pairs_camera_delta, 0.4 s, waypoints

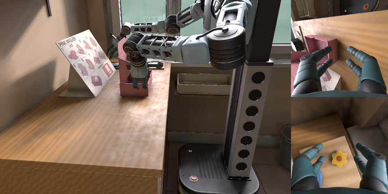R -236 -306 1589, -51 64 57, 43 -38 82, 78, tips 19 -47 131, 19 47 131, -19 47 131, -19 -47 131. L -14 -64 941, 9 50 86, -9 86 -50, 36, tips 19 26 131, 19 -26 131, -19 -26 131, -19 25 131. Base. Camera 1181, -3 -91 -41

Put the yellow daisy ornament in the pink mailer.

R: position x=+2 y=+29 z=+10 grip=-26 thumb thumb_x=+0 thumb_y=+16 thumb_z=+0 index index_x=+0 index_y=-13 index_z=+0 middle middle_x=+0 middle_y=-14 middle_z=+0 ring ring_x=+0 ring_y=+13 ring_z=+0 | L: position x=+0 y=+0 z=+0 grip=-1 index index_x=+0 index_y=+0 index_z=+0 middle middle_x=+0 middle_y=-1 middle_z=+0 ring ring_x=+0 ring_y=+0 ring_z=+0
